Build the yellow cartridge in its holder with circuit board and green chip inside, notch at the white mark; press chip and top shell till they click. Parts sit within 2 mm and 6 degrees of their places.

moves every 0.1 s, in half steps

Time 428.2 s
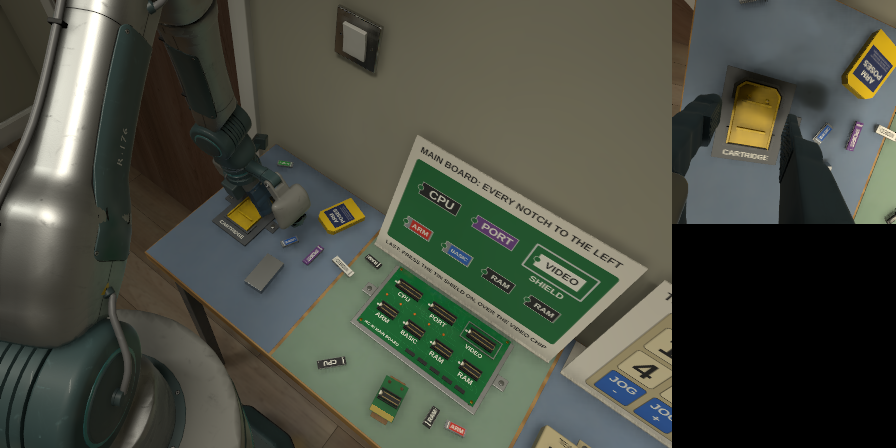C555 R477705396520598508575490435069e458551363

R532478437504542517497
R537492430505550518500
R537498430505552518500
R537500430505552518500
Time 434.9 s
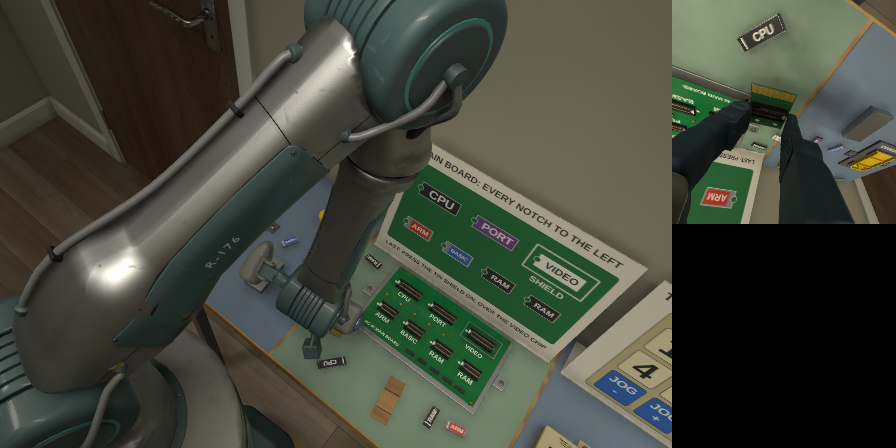C555 R508702344513592537413493548039e511548327

R441498583497494495500
R442498584498494494500
R440498585500498493500
R440498585502500492500
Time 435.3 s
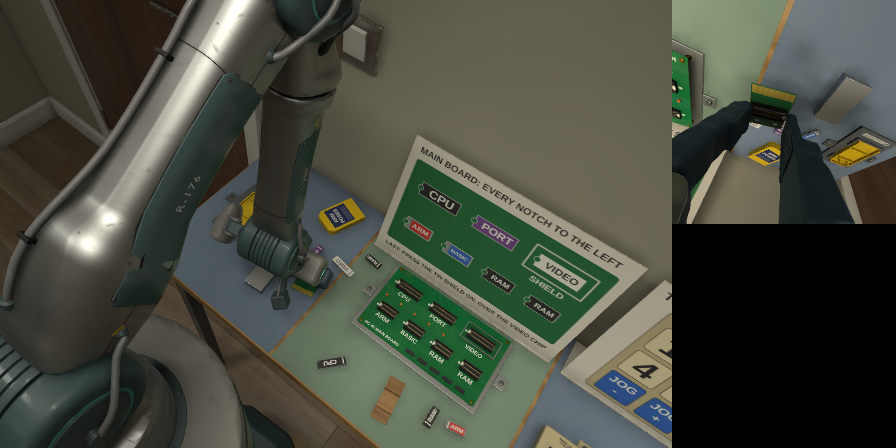C555 R497702360515592535411497545039e490547347

R442498584504502492500
R442498584505504494500
R442498584508506494500
R442498584511508495500
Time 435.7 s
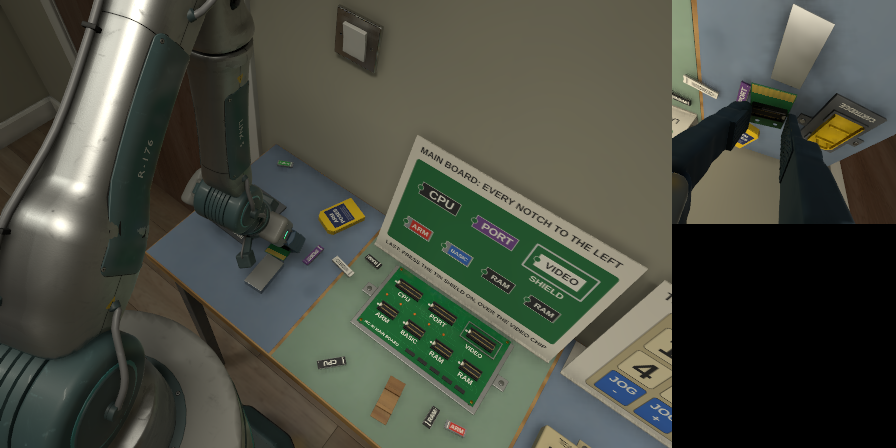C555 R482702382523590537413502549039e468549359

R443498583513510498500
R445498582514512500500
R449500577513514501500
R455502565513514501500
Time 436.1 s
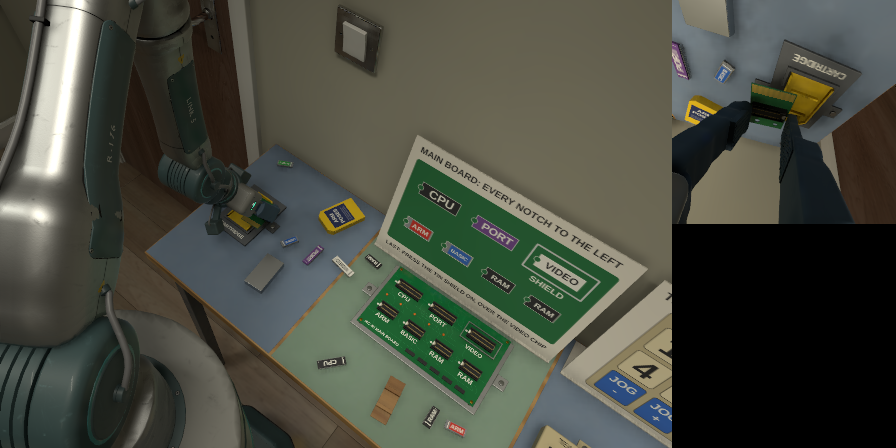C555 R470703400528586543418498557039e451552364

R469510543508510502500
R484516523506504501500
R494514509
R498510501
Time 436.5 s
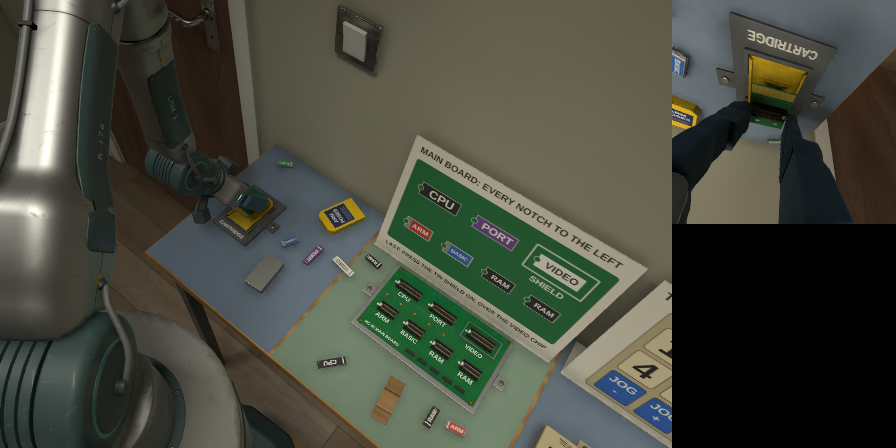C555 R466706407530584545421495561039e446557368

hold
hold
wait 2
R502498496
R504498495
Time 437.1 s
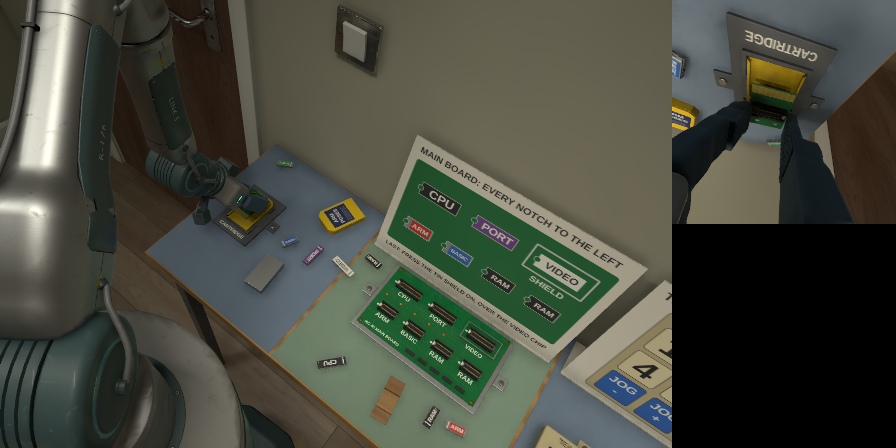C555 R466707407529584545421495561039e446557368

hold
hold
hold
R501506497500502500500
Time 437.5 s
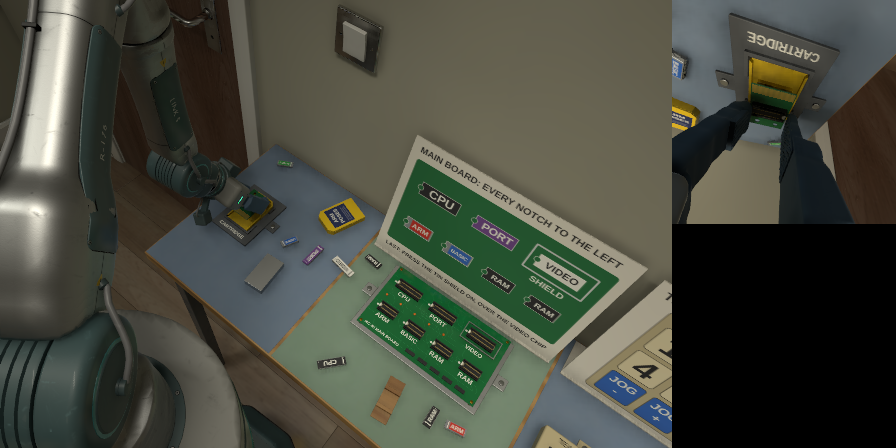C555 R466707407529584545421495561039e446557368

R502512499499502498500
R502514499501502497500
R502510499
R501508497
